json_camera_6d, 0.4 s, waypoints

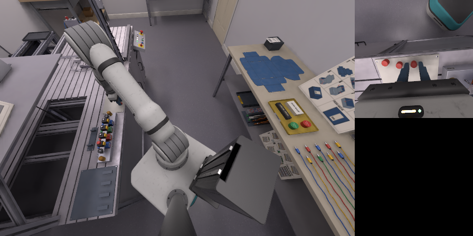R -426 -118 877, 0 49 87, 14 86 -48, 25. Base. Camera 734, 0 -48 -87
{"arm": {"position": [-0.426, -0.118, 0.877], "rotation": [0.991, -0.119, 0.068, 0.137, 0.865, -0.483], "gripper": 0.025}, "base": [0.000, 0.000, 0.000]}

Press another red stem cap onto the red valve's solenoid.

{"arm": {"position": [-0.426, -0.113, 0.886], "rotation": [0.991, -0.117, 0.070, 0.136, 0.865, -0.482], "gripper": 0.025}, "base": [0.000, 0.000, -0.001]}
